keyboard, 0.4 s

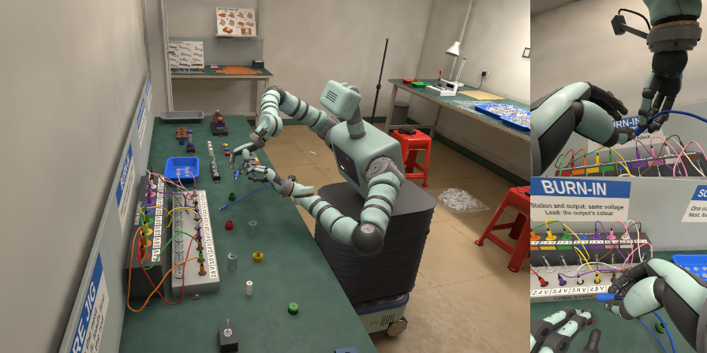R -68 555 1138, -6 78 -63, -96 13 25, 5, tips 13 30 104, 20 49 105, 5 46 105. L -26 554 1113, -95 17 26, 27 88 39, 21, tips 13 -22 105, 20 -56 106, 5 -56 105. Base. Camera 747, 2 45 89, 100 -5 0

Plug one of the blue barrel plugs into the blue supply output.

R> x5 L> d3 s1
